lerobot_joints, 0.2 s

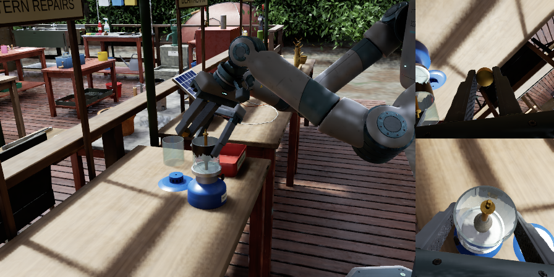R joints 45 5 -33 82 -148 76 -4, 788 23 987, 50 42 -75, 65 -76 0, 87. L joints 60 26 -37 84 -135 84 154, 840 211 1116, 58 -21 -79, 73 56 39, 27. Torso joints 827. Base. Camera 807 1144 1442, -2 -94 -35, -100 3 -2
{"right_j1.pos": 44.7, "right_j2.pos": 4.8, "right_j3.pos": -32.8, "right_j4.pos": 82.2, "right_j5.pos": -148.2, "right_j6.pos": 76.0, "right_j7.pos": -3.9, "right_grip.pos": 68, "left_j1.pos": 59.8, "left_j2.pos": 26.4, "left_j3.pos": -36.7, "left_j4.pos": 84.4, "left_j5.pos": -135.3, "left_j6.pos": 83.5, "left_j7.pos": 153.9, "left_grip.pos": 21, "t1.pos": 826.7, "forward.pos": 0.0, "left.pos": 0.0, "turn_left.pos": 0.0}

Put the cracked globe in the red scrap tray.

{"right_j1.pos": 45.2, "right_j2.pos": 4.8, "right_j3.pos": -32.7, "right_j4.pos": 82.7, "right_j5.pos": -148.1, "right_j6.pos": 76.8, "right_j7.pos": -3.5, "right_grip.pos": 65, "left_j1.pos": 59.8, "left_j2.pos": 26.4, "left_j3.pos": -36.7, "left_j4.pos": 84.5, "left_j5.pos": -135.3, "left_j6.pos": 83.5, "left_j7.pos": 153.9, "left_grip.pos": 0, "t1.pos": 826.8, "forward.pos": 0.0, "left.pos": 0.1, "turn_left.pos": 0.0}
